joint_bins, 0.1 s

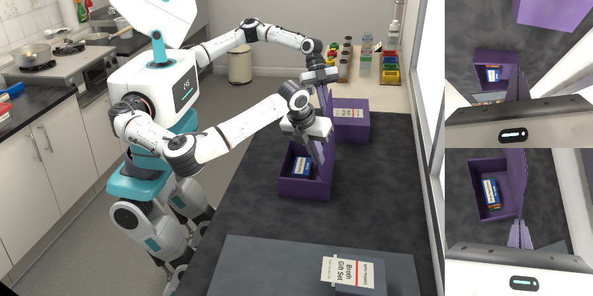R joints 91 38 -72 77 -86 85 -31, 599 -167 184, 23 35 -91, 93 -36 10, 2. L joints 110 47 -111 84 125 -53 -44, 601 165 159, 30 -54 -79, 92 37 10, 2. Torso joints 287. Base. Camera 674 -1188 832, -29 81 -51, 95 29 -8

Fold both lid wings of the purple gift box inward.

128 133 125 146 118 122 162 0 141 130 112 149 107 147 170 0 129 128 128 128
